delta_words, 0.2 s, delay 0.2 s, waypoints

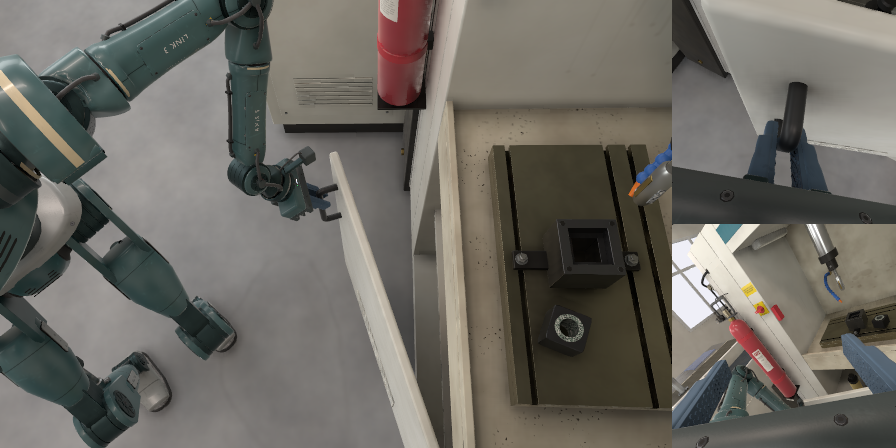R -352 352 114, 84 7 54, 49 32 -81, 110. L -93 987 481, 56 82 14, 25 0 -97, 14. Camera 1669, -6 92 39, 100 7 0

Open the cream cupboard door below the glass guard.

R right 0 L left 80 down 3 near 37 tipnear 1 ccw 16 tipleft 1 close 14
